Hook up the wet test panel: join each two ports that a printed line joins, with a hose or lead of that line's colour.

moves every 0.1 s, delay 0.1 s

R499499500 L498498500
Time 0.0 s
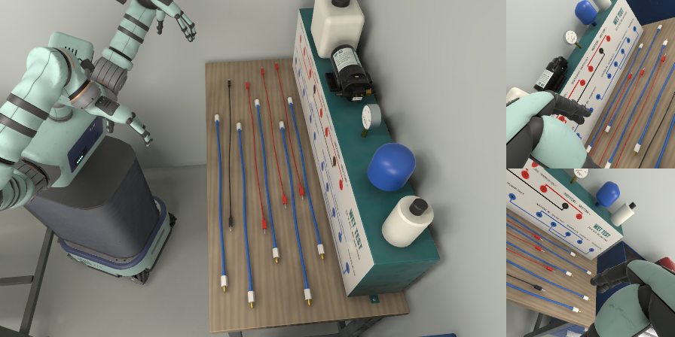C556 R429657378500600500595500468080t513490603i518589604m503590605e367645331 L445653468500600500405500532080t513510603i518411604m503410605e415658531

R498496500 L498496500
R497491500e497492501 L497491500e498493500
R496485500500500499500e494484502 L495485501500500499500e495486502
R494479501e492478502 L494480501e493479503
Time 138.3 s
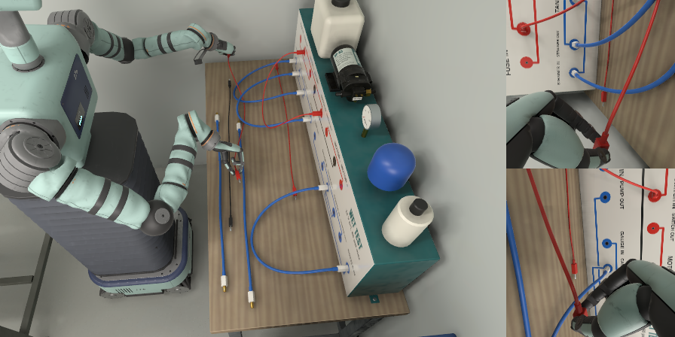C556 R486724402524579444594495534001t512529604i513549605m505537555e439701346 L475724541510577563401502514002t512472604i513452606m505462555e378707525

R499474518499484501500t502512496i502488496 L502477480501517504500t501489496i502513495
R505474521500483501500t501509497i501491497m500500499e519476500 L508474478501518504500t501488496i502514495
R506473522500483501500t501506498i501493498e520472501 L510472477502518503500
R506472522500483501500t500507498i501492497 L510472477502518502500
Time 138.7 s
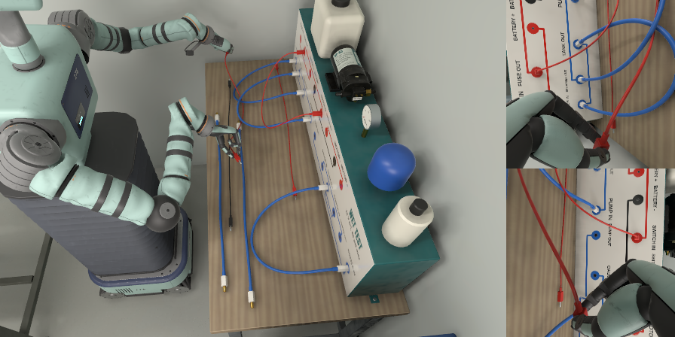C556 R488713411537579451582497557002t513529604i513549605m505538553e446692347 L478714532522577560408496539002t512472604i513453606m505462553e380700531

R504480514501488501500t501509498i502491497 L507479484501512502500
R501491505t501510497i502490496 L502490493500505501500
Rt501508498i501492498 Lt501490497i502510496m500500499
R499499499500500500500t500506498i500495498m500500501 Lt501494499i501507498
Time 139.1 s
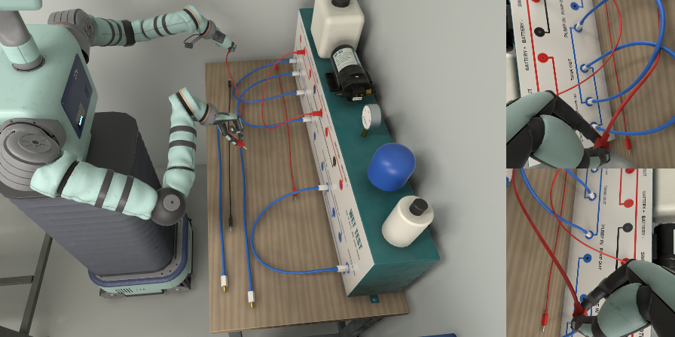C556 R490708416541580456576498565002t513529605i514549605m505538553e448687347 L481709528528577558413494549002t512472604i513453606m505462553e383696533

Li501506498m500500501
Ri501494498m500500502
Lm500500502
Lt500494498
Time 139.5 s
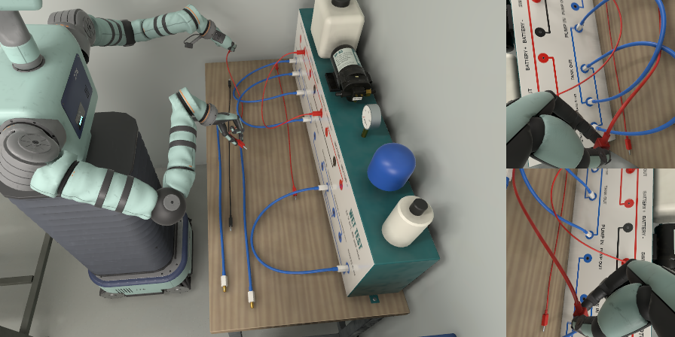C556 R490708416541580456576498565002t512529604i513550605m505538555e448687347 L481709528528577558413494549002t512472605i513452606m505462554e383696533

hold
hold
hold
hold
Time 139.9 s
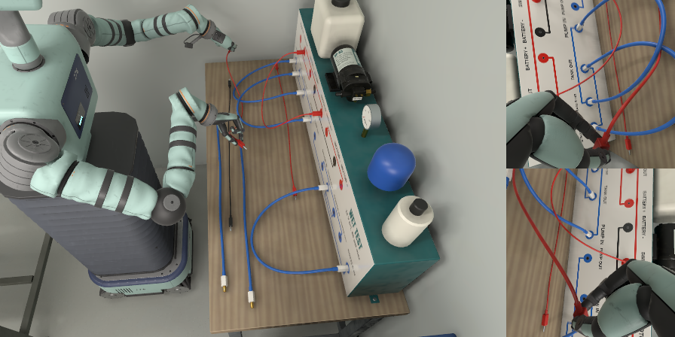C556 R490709416541580456576498565002t512529604i513550605m505538555e448687347 L481709528528577558413494549002t512473605i513452606m505462555e383696533

hold
Le504513490
L500498499e509527476
Le512532467
Le514531463
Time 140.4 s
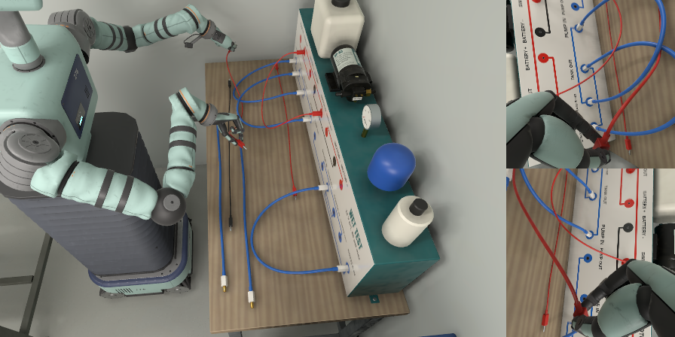C556 R489709416541580456576498565002t512529604i513550605m505538555e448688347 L481709528528577558413494549002t512473604i513452606m505462555e385702528

Lt500493498i501508497e516528461
Lt501491498i502509497e518523460
L499497498t501490497i502510496m500500499e519518460
Lt501489497i502511496e513510473
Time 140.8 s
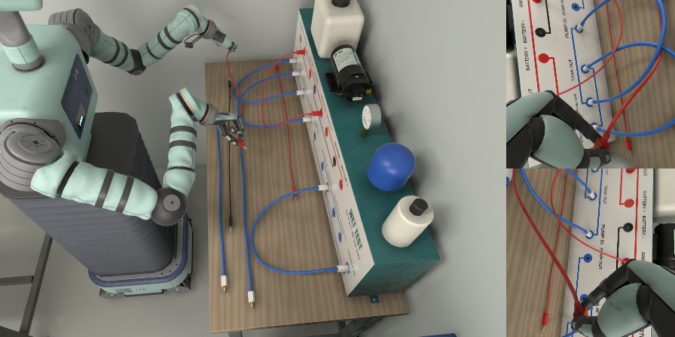C556 R490708416541580456576498565002t512529604i513550605m505538555e448687347 L481709528528577558413494550002t512472605i514452606m505462555e393716507

Lt501488496i502513495
Lt501491498i501509497m500500499
Lt500494498i500506498
Lm500500501
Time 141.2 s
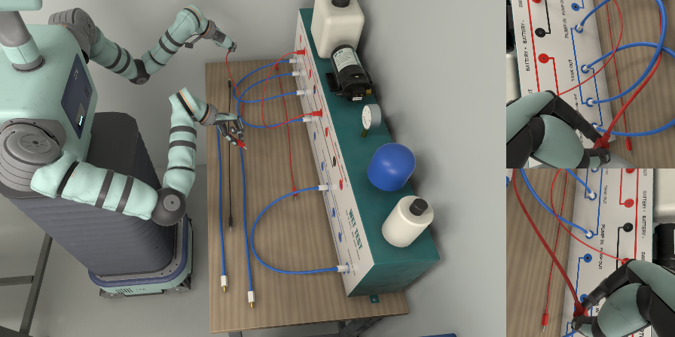C556 R490709416541580456576498565002t512529604i513550605m505538555e448687347 L481709528528577558413494549002t512472605i514452606m506462554e394717505

L499498499i501507498
B505502500
B516508500
B529514500
